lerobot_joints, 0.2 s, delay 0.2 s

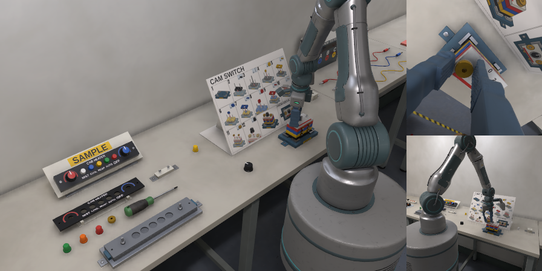R joints 23 27 126 -11 20 126, 443 -194 93, 8 -10 -99, 64 -76 13, 29. Torso joints 169. Base. Camera -475 775 956, 69 -42 -59, -52 -86 0
{"j1.pos": 23.2, "j2.pos": 27.3, "j3.pos": 126.0, "j4.pos": -10.6, "j5.pos": 20.3, "j6.pos": 126.3, "grip.pos": 32, "t1.pos": 168.8, "forward.pos": 0.0, "left.pos": 0.0, "turn_left.pos": 0.0}

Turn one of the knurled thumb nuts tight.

{"j1.pos": 25.2, "j2.pos": 27.1, "j3.pos": 126.4, "j4.pos": 7.7, "j5.pos": 19.5, "j6.pos": 62.7, "grip.pos": 32, "t1.pos": 168.8, "forward.pos": -0.1, "left.pos": 0.1, "turn_left.pos": 0.0}
